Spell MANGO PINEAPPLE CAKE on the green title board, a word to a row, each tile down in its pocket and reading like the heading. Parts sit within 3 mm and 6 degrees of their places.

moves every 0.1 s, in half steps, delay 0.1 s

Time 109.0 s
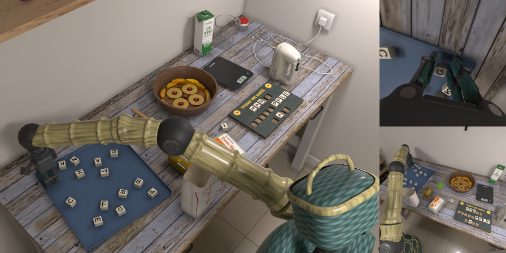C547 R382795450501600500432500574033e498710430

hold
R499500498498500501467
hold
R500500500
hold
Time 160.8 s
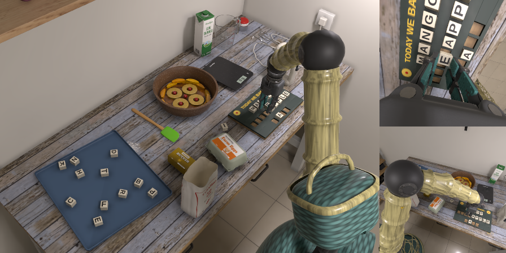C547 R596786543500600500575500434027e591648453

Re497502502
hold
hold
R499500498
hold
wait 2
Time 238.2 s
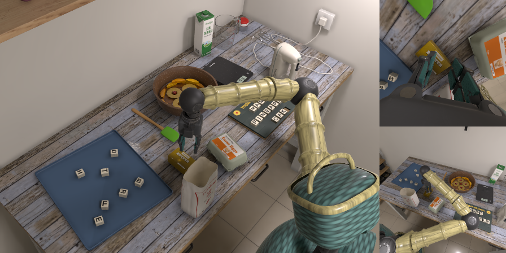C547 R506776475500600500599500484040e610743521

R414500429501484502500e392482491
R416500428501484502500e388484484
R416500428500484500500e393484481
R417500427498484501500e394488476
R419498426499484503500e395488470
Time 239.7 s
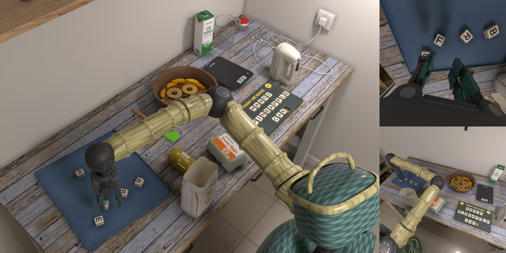C547 R441779413501600500595499530040e529736490

R469540467499488503500e469520477
R486536485499490503500e486524493
R496526498e494516499
R500516500
R500508500500498500500
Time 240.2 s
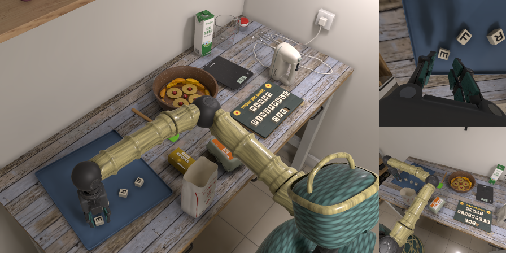C547 R435787407500600500592500538040e524741487

hold
hold
hold
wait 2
R502496499
hold
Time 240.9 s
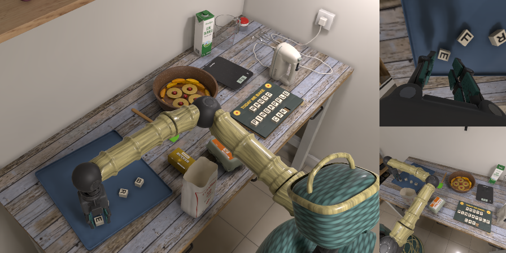C547 R435788407500600500592500539040e524740487

hold
hold
R499510498
R500520496
R500524496
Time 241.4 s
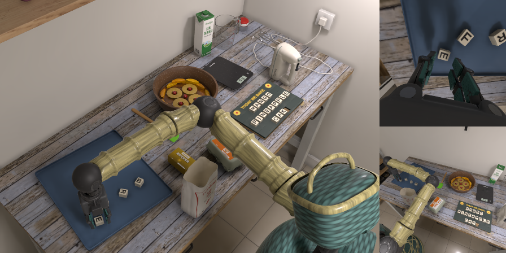C547 R435790406500600500592500539040e524741487

R501522497e499518503
R500520500
R500516500
R500510500
R500506500
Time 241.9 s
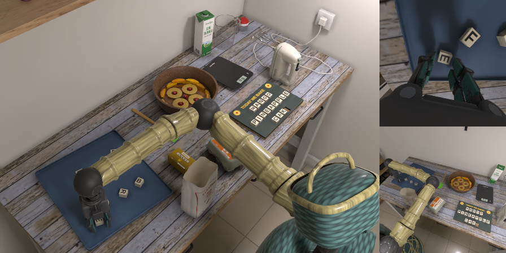C547 R435794406500600500592500539040e523744487

R500502500
hold
R501500497500502500460
hold
R500500500
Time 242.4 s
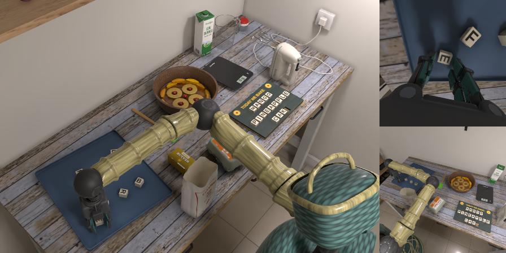C547 R435795406500600500592500538027e523744487

hold
hold
hold
R500476500
R504450502500498500500e504476500
R516432511501494502500e514472507
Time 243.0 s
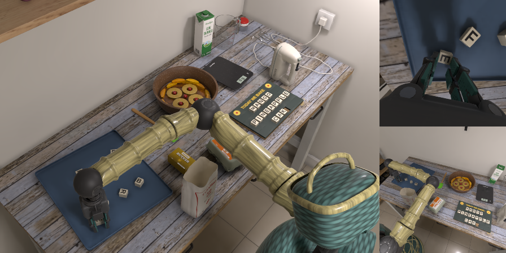C547 R435791406500600500592500538027e524741487

R532428524500488500500e529470519
R554436544500482500500e550476537
R572452556500478500500e569486551
R582468564499476498500e579494556
R583480566499476498500e591480556
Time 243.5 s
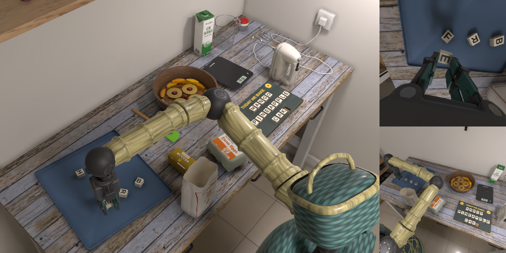C547 R448775417499600500586501552027e539736498

R583488566501476497500e597468551
R586492566501476497500e599484550
R587498568499474498500e598506549
R585500569499474498500e599516546
R587500568501476497500e600518540
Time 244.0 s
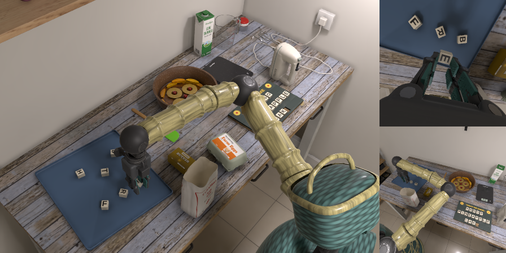C547 R471773435499600500571501570027e566734512

R586500566502476499500e602522536
R586500566502474499500e603520531
R587500568501474497500e608520528
R587500568499476498500e611522521
R586500566499476498500e613524517
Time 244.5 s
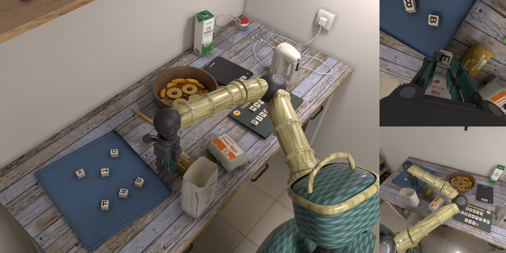C547 R495773453499600500553500585027e596740520

R586500566502474499500e612522511
R586500566502474499500e612518504
R586500566501476497500e612522499
R587500568501476497500e613524494
R584500567500476500500e611526488
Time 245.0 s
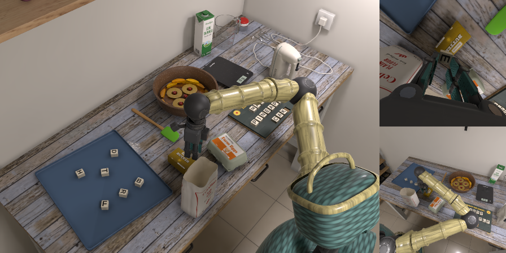C547 R518773471500600500531500595027e627746520

R584500567500476500500
R586500566502474499500
R586500566502474499500
R586500566502476499500
R584500567501476497500
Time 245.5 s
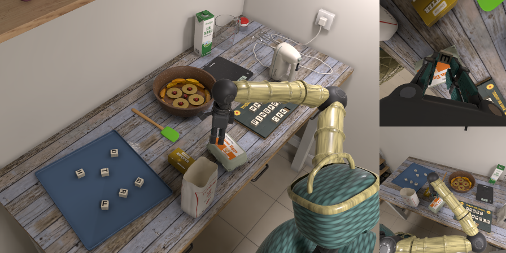C547 R542773490499600500508500600027e657752514

R584500567501476497500
R584500567502476499500
R584498564500476500500
R584498564500476500500e573518455
R584500567502474499500
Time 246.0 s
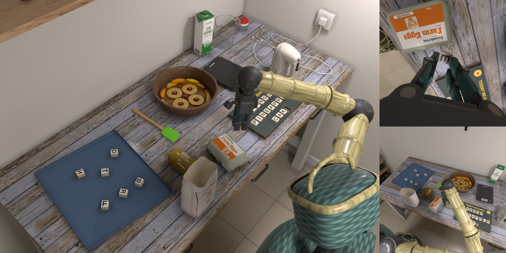C547 R565773508499600499485501599027e680759503

R584500567502474499500
R586498566502476499500
R586498566502476499500e555508460
R583498566502476499500e549502461
R583498566502476499500
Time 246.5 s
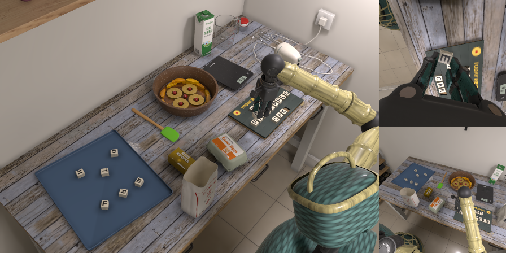C547 R589773527500600499462501592027e695762491

R584498567503476501500
R583500566502476499500
R583506566502474499500
R579512563502474499500
R573522558502476499500
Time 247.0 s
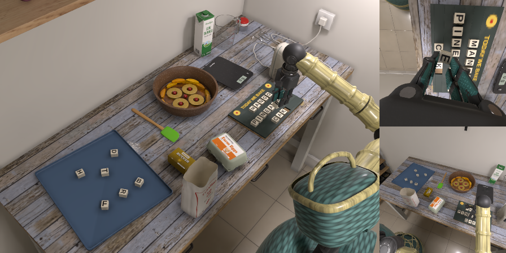C547 R612774545499600499441501581027e704765483

R562532548503476498500e524498475
R541538531504480500500e523486476
R519538511503484501500e523478476
R502526499502490499500e513478487
R496514493502494499500e510486489
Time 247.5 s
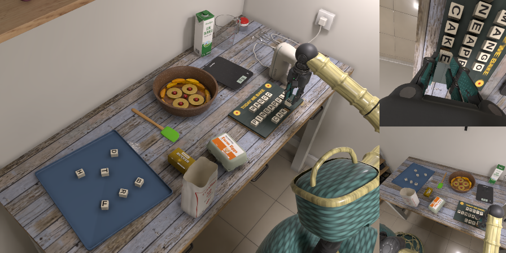C547 R625785556500600499427500568027e710762477

R492504491e506494494
hold
hold
hold
hold
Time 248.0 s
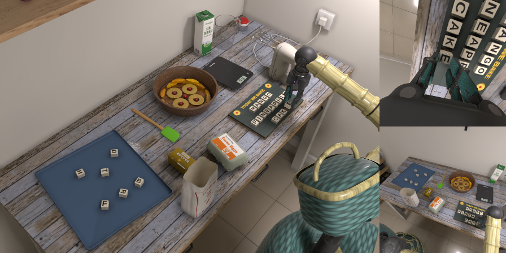C547 R625786555500600500426500567027e710761476

hold
hold
hold
R498504501
R498506501
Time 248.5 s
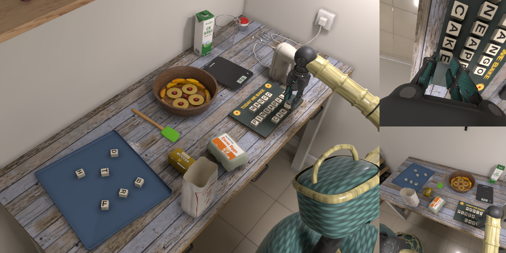C547 R624786554500600500426500567027e710761476

hold
hold
hold
hold
hold
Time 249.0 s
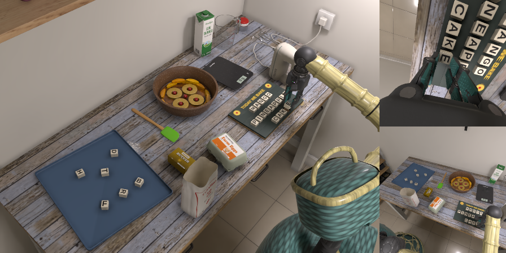C547 R624786555500600500426500567027e710761476

hold
hold
hold
hold
hold
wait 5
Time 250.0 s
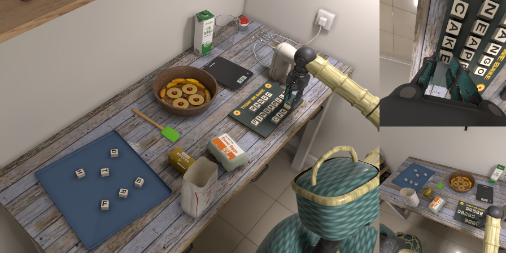C547 R625787555500600500426500567027e710761476

hold
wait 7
R498512501500498500500
R498524501
R500526500
R501522497
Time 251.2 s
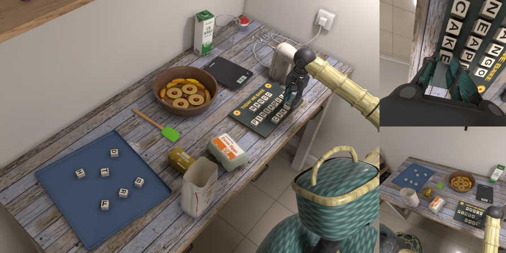C547 R624790555500600500425500566027e711761476

R499518498
R499514498
R499510498
R499504498
hold
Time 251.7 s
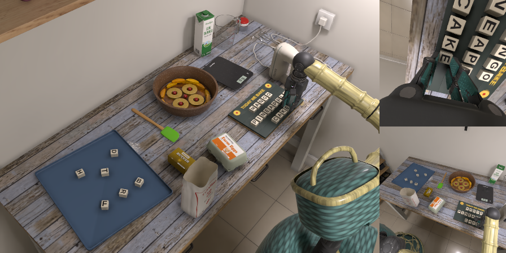C547 R625793555500600500425500567027e711761475

R499506498
hold
hold
R499506498500500500510
R499506498500500500509
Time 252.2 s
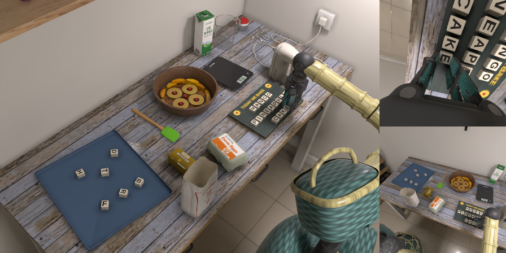C547 R625793555500600500425500567027e711761475

hold
R500500500
R500486500500500500540
R499464498500500500540
R498440494500500500539
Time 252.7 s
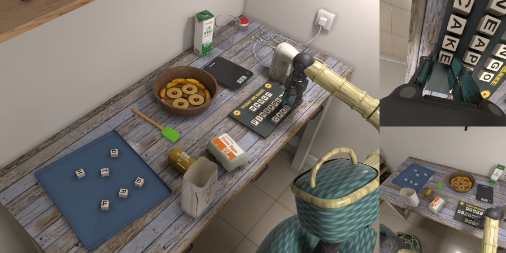C547 R625792556500600500425500567050e711761476

R497422488
R494410480
R491406468
R490412459
R489424450e522382464
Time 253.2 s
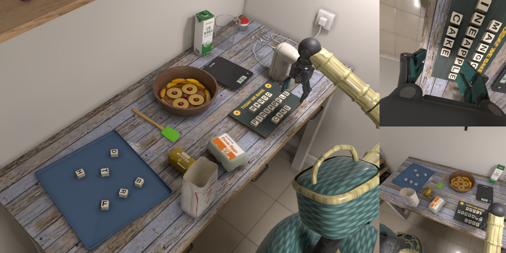C547 R625770551499600500426499567080e707761480

R489440450e529384457
R489444445e528392455
R486446449e521414463
R488464463e515440471
R493486481e506474487
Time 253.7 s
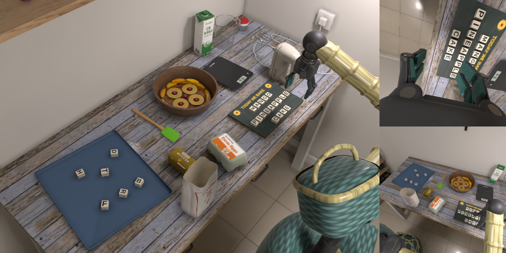C547 R623757541500600500426500567080e712742472

R498500497e505494492
Re504500495
hold
hold
hold
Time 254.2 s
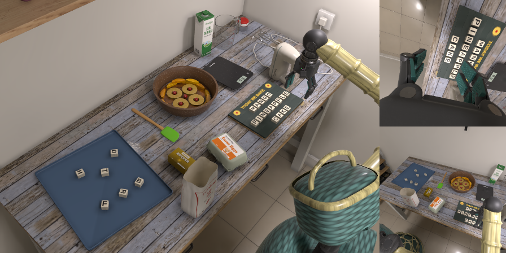C547 R622756539500600500425500567080e712741472

hold
R505506508
R504504507
R501502502
hold
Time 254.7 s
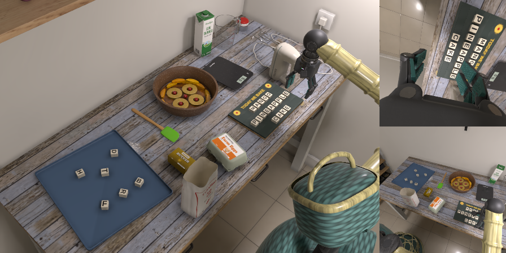C547 R624758542500600500426500567080e712741471

R497496492
hold
hold
hold
hold
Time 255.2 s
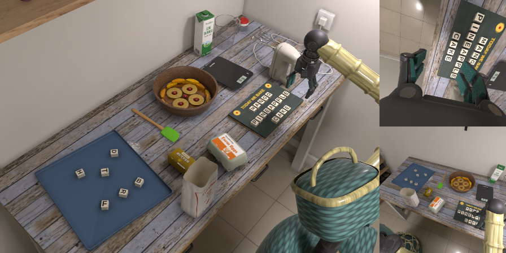C547 R624758542500600500426500567080e712741471

R495498496
hold
hold
hold
hold
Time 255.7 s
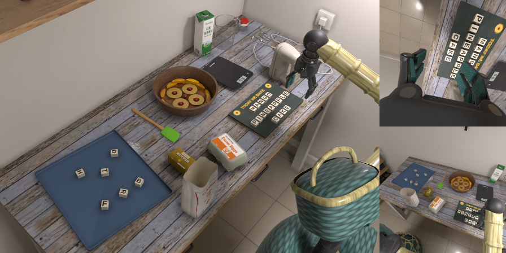C547 R623757541500600500426500567080e712741472

hold
hold
hold
hold
hold
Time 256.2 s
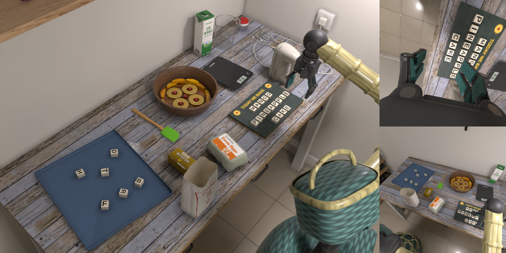C547 R623757541500600500426500567080e712741472

hold
hold
hold
hold
hold
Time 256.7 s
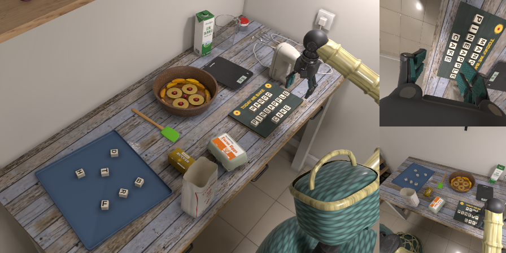C547 R623757541500600500426500567080e712741472

done
